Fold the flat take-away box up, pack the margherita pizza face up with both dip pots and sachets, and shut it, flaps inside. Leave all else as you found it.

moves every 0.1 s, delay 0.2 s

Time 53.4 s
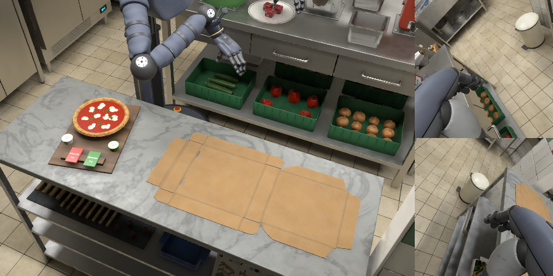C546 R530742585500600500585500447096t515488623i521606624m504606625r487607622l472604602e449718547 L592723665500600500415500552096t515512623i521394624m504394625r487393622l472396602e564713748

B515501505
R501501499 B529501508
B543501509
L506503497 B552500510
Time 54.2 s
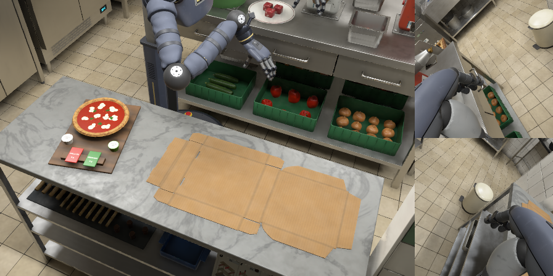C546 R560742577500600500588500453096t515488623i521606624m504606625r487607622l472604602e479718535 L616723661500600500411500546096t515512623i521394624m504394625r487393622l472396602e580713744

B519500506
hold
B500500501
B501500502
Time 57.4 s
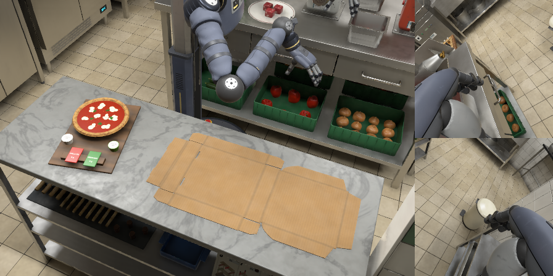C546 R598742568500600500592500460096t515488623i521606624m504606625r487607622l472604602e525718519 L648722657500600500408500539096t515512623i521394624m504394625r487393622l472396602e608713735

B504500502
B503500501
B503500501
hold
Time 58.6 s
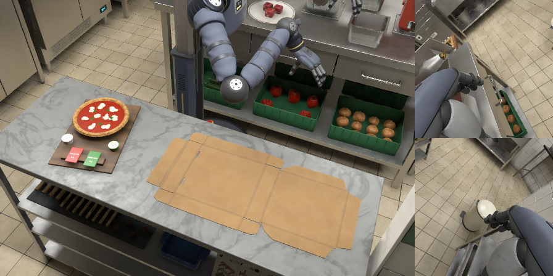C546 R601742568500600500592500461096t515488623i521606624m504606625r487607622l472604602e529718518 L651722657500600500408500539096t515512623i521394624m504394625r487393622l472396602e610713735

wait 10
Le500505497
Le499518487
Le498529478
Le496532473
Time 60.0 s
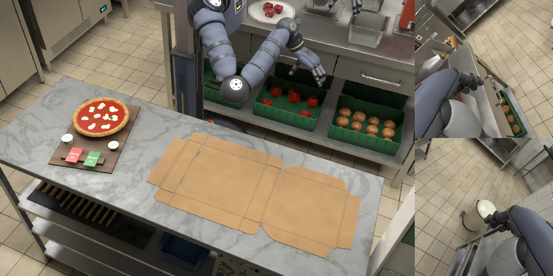C546 R601742568500600500592500461096t515488623i521606624m504606625r487607622l472604602e529718518 L651722657500600500408500539096t515512623i521394624m504394625r487393622l472396602e610714735

Le496531470
Le495529468
Le495527465
Le494522467
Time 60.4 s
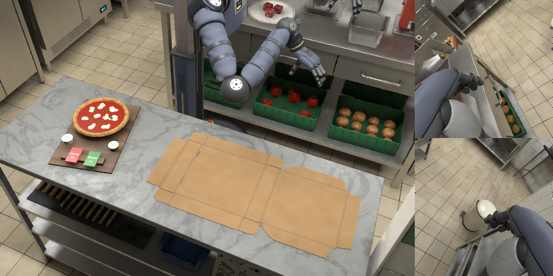C546 R601742568500600500592500461096t515488623i521606624m504606625r487607622l472604602e529718518 L651723657500600499408500539096t515512623i521394624m504394625r487393622l472396602e609727724

Le496513478
hold
hold
hold
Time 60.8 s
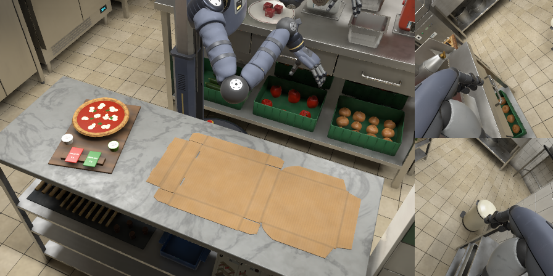C546 R601742567500600500592500461096t515488623i521606624m504606625r487607622l472604602e529718518 L650723656499600500408500539096t515512623i521394624m504394625r487393622l472396602e606737711

B504500498
B513500495
B526500490
B537499485
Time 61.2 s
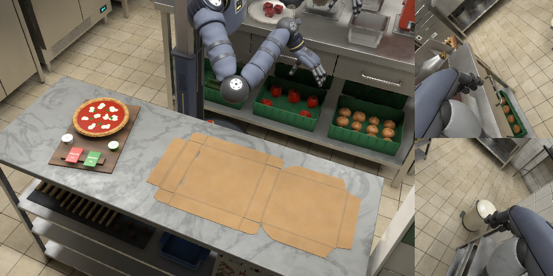C546 R602742567500600500592500460096t515488623i521606624m504606625r487607622l472604602e529718517 L651722656500600500408500539096t515512623i521394624m504394625r487393622l472396602e607737710

B547499481
B554499479
B560499478
B563499476
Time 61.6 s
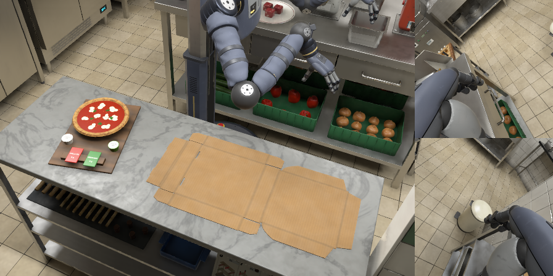C546 R614742555500600500590500456096t515488623i521606624m504606625r487607622l472604602e538718510 L668722642500600500410500543096t515512623i521394624m504394625r487393622l472396602e623737700

R500500499 B563498476
B561498476
B557499479
B550499483
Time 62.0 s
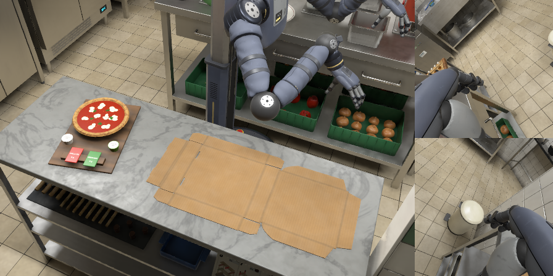C546 R632742536500600500586500449096t515488623i521606624m504606625r487607622l472604602e552718497 L693723618499600500414500550096t515512623i521394624m504394625r487393622l472396602e652737680

R499499502 B541499484
B531499488
B519500494
B507500498
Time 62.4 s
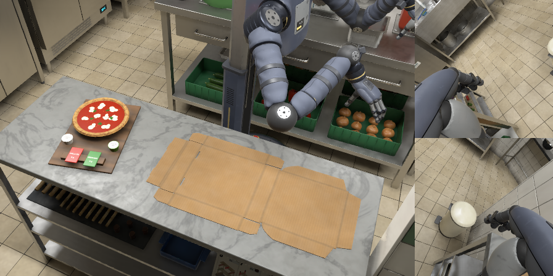C546 R646742520500600500583500445096t515488623i521606624m504606625r487607622l472604602e564718485 L710723599499600500416499555096t515512623i521394624m504394625r487393622l472396602e674737662

B501500496
R497498503 B499500490
B498500481
B498500473
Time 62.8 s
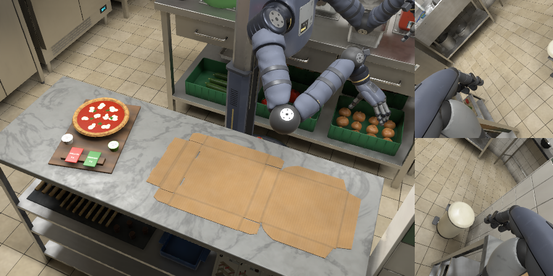C546 R647742518500600500583500444096t515488623i521606624m504606625r487607622l472604602e566718483 L712722596500600500417500556096t515512623i521394624m504394625r487393622l472396602e679737657

R499501498 B499500466
L499499499 B498500460
B497500454
R499499500 L499500500 B497500448
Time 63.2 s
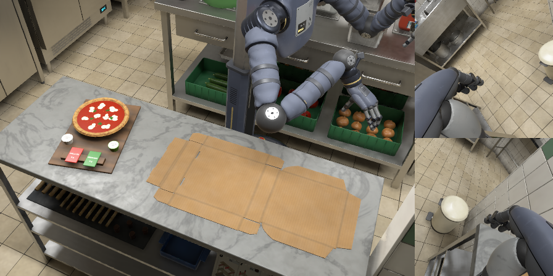C546 R637742512500600500577500437096t515488623i521606624m504606625r487607622l472604602e556718484 L710723583500600500422500563096t515512623i521394624m504394625r487393622l472396602e682737649

B497500442
L500500499 B496500437
B496500432
L499499500 B496500428
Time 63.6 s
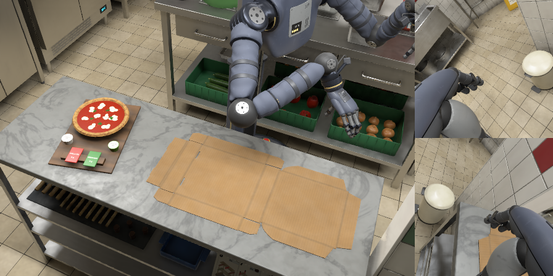C546 R618742503500600500566500425096t515488623i521606624m504606625r487607622l472604602e534718489 L702723562500600500434500575096t515512623i521394624m504394625r487393622l472396602e685737632

B496500425
B495500422
B495500420
R499500501 L499500500 B495500418
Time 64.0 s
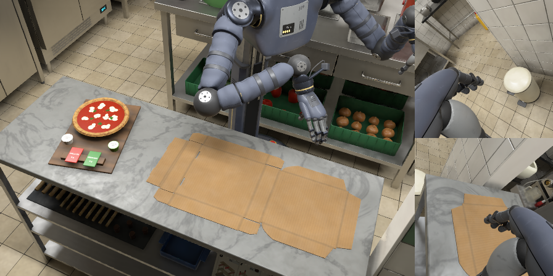C546 R591742497500600500547500412096t515488623i521606624m504606625r487607622l472604602e507718501 L685722535500600500453500588096t515512623i521394624m504394625r487393622l472396602e685737608

B496500418
B496500417
B495500418
B495500420
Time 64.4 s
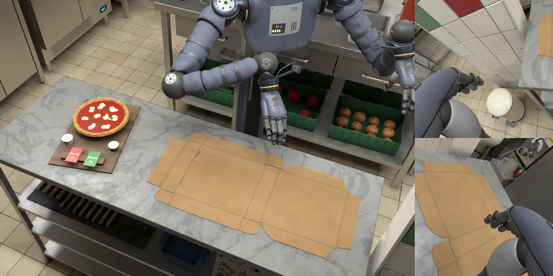C546 R560742497500600500524500403096t515488623i521606624m504606625r487607622l472604602e479718522 L661722510500600500476500597096t515512623i521394624m504394625r487393622l472396602e679737581

B495500422
B495500424
B496500428
B496500432
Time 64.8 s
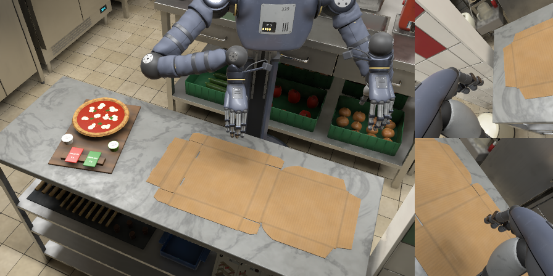C546 R530742505500600500499500400096t515488623i521606624m504606625r487607622l472604602e458718549 L632722493500600500500500600096t515512623i521394624m504394625r487393622l472396602e666737557

L501500500 B496500437
B496500442
R501499500 B497500448
B498500454
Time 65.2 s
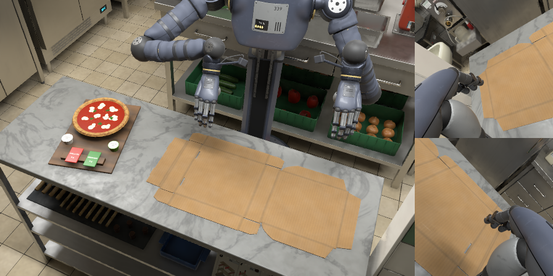C546 R508742516500600500479500402096t515488623i521606624m504606625r487607622l472604602e446718575 L605722484500600500521500598096t515512623i521394624m504394625r487393622l472396602e651737539

L501500500 B498500461
B498500468
R501500500 L502500500 B498500475
B499500483
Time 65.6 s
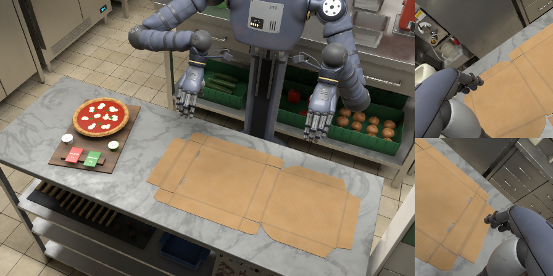C546 R495742526500600500466500406096t515488623i521606624m504606625r487607622l472604602e441718595 L586722482500600500534500594096t515512623i521394624m504394625r487393622l472396602e639737529

R501500499 B499500490
R501500499
hold
L501500500
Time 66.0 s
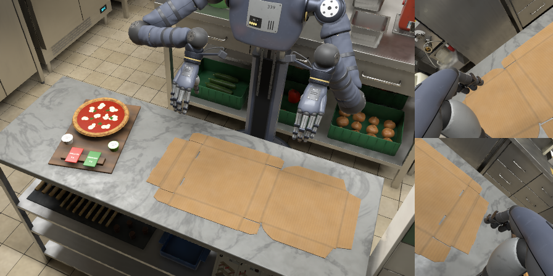C546 R491742530500600500461500408096t515488623i521606624m504606625r487607622l472604602e440718602 L580722482500600500538500592096t515512623i521394624m504394625r487393622l472396602e634737526

hold
hold
R490504478496499502500t500501501i500499501m500498500r500498500l500499501 L490510479496500502500t500499500i500501500m500502500r500502500l500501501e510497501
R480509455491498503500t500510501i500490501m500490500r500490500l500493504 L480521458491500504500t500490501i500510501m500510500r500510500l500507504e509499502
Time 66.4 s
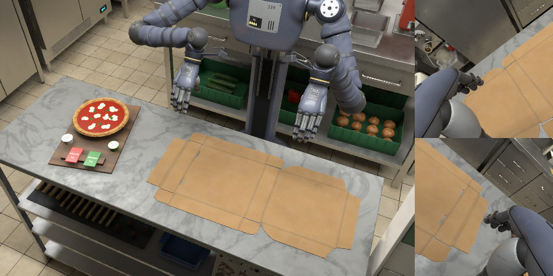C546 R491742530500600500461500408096t515488623i521606624m504606625r487607622l472604602e440718602 L580722482500600500538500592096t515512623i521394624m504394625r487393622l472396602e634737526

R476511446489498503500t500511501i500488501m500488500r500488500l500492504 L477526449489500504500t500489501i500513501m500512500r500512500l500508504
R476511445489498504500t500515501i500487500m500488500r500488500l501492504 L476526449489500504500t500485501i500514501m500512500r500512500l500508504
R476510447489498504500t500513500i500488500m500488500r500488500l501491504 L475525450489500505500t500487500i500512500m500512500r500512500l501509504
R476509448488498504500t500513500i500488500m500488500r500488500l500493503e507503489 L476524451488500505500t500487500i500512500m500512500r500512500l501507503
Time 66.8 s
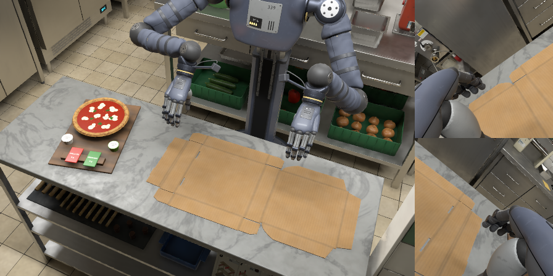C546 R483745511496599488464487408083t515498624i521595625m504596625r488596622l472597606e441719601 L572731464495599488538513592083t515502624i521406625m504404625r488403622l472403606e635737527

R476510447488498504500t500513500i500487500m500488500r500488500l500490502e509503486 L476524451488500505500t500488500i500510500m500512500r500512500l501510502
R476511447488498504500t500501500i500499500m500496500r500494500l500492501e512505483 L476525450488500505500t500495500i500505500m500506500r500505500l500511501
R476511447488498504500t500508500i500497500m500499500r500495500l500492500e514505481 L476526449489499504500t500497500i500505500m500505500r500505500l500506500
R476511447488498504500t500501500i500497500m500497500r500497500l500499500 L476526450489499504500t500497500i500503500m500504500r500504500l499503500
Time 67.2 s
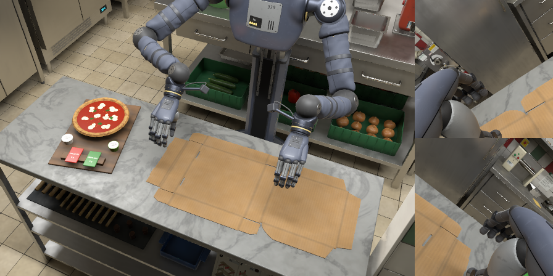C546 R472750487491596472468471410053t515513624i521580625m504582625r488582622l473586610e445721595 L561742441488595473537530588054t515487624i521419626m504418625r488418622l473414610e628739527

R477514448489498504500t500503500m500495500r500496500l500496500 L476528453488500505500t500496500i500503500m500502500l500502500
R479521453490499503500t500502500m500495500 L479534457489500504500t500498500i500501500m500502500
R486536468492499502500t500507499i500497499m500499499 L486545471493500502500t500496500i500503500m500502500
R493548484t501517497i500492499m500497499 L493551487496500501500t499500500i500499500m500501500
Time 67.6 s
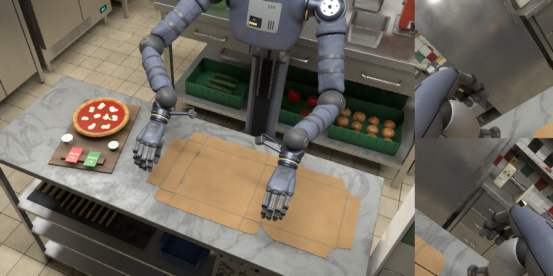C546 R461756464487589457473455415047t515516624i521577625m504579625r488578622l472581610e452723585 L551754419483589458534545583046t515484624i521423626m504422625r488422622l472419610e616738524

R498534496498500501500t500502500i500498500m500498500 L497534497498500501500t500501500i500499500
R501511500t500495501i500502501m500499501 L499511500
Lt500501500
hold
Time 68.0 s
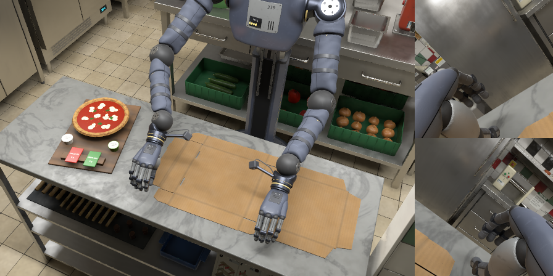C546 R458771457485587453474450417034t515525623i521572625m504576625r488577622l473579610e462729580 L548770413481587454533550580045t515483624i521423626m504423625r488422622l473420610e607737523

hold
hold
R499500500 L499500500
L499500500
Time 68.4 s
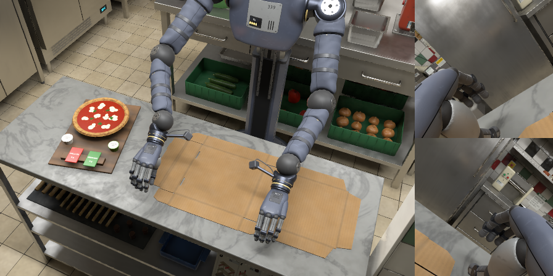C546 R458771457485587452474450417043t515518625i521576626m504576626r488577622l473579610e463729580 L548770413481587454533550580046t515484624i521423626m504423625r488422622l473420610e607737523

hold
hold
R499507500e500500499 L500508500
R499515501e504503499 L499515501
R500518501 L499518501
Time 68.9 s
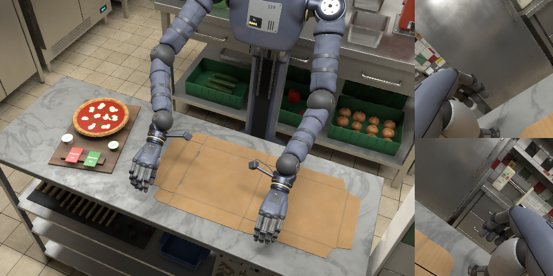C546 R458771457485587452474450417043t515518625i521576626m504576626r488577622l473579610e463729580 L548770413481587454533550580046t515484624i521423626m504423625r488422622l473420610e606737523

R500517501 L499516500
R500510501 L500510500
hold
Rt500496500 L500505499
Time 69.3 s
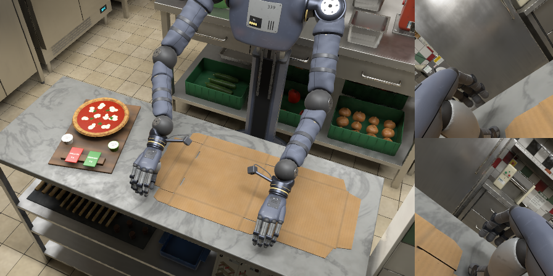C546 R458777458485587452474450417042t515519624i521576626m504576626r488577622l473579610e465731579 L547777413481586454533550580045t515483624i521423626m504423625r488422622l473420610e604737524

Lt500504501
R499504499t500494501
R500504500t500494501 L500505503t501505501
R501503502t500493501 L500504507
R501503504t500492501 L500503510t501507500
